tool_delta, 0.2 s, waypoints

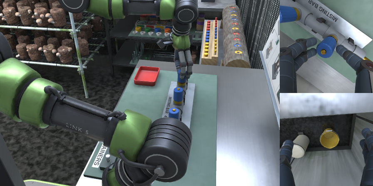R -42 530 294, 0 100 0, 98 0 -21, 126, tips 0 -75 146, 12 74 147, -12 74 147. L 132 499 815, 6 95 -31, -20 32 93, 36, tips 0 27 146, 12 -26 147, -12 -26 147. Base. Camera 617, -2 58 81, 100 4 0

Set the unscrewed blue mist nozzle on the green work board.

R500500500500500500500 L500500500499524573501t500500500i500501500m500500500 B500500500
